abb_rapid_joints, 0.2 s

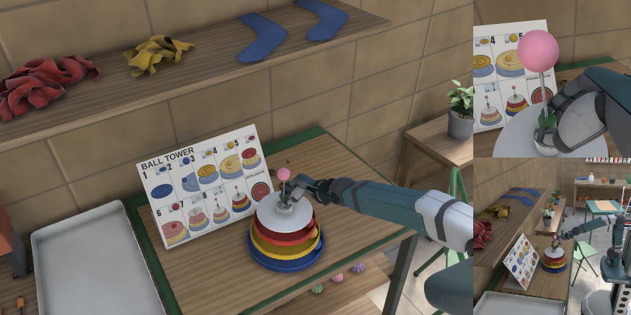R joints -8 -4 118 11 58, 590 107 202, 39 57 -73, 82 -57 -1, 17, tips 15 28 124, 21 60 125, 4 61 125. Torso joints 484. Base. Camera -123 567 1050, 71 -32 -63, -47 -88 -9
MoveAbsJ [-7.6,-3.6,118.2,11.2,57.8], vmax, fine, tool0;
g_MoveTo 17.3;
Set_thumb [15.2,28.3,124.0];
Set_index [21.1,59.9,125.0];
Set_middle [4.3,61.4,125.0];
Set_torso [484.4];
Set_base [0.0,0.0,0.0];

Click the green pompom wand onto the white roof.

MoveAbsJ [-7.6,-3.2,118.8,10.3,57.8], vmax, fine, tool0;
g_MoveTo 1.1;
Set_thumb [18.2,59.3,112.0];
Set_index [20.1,39.9,117.0];
Set_middle [4.3,50.4,120.0];
Set_base [0.2,0.0,0.0];
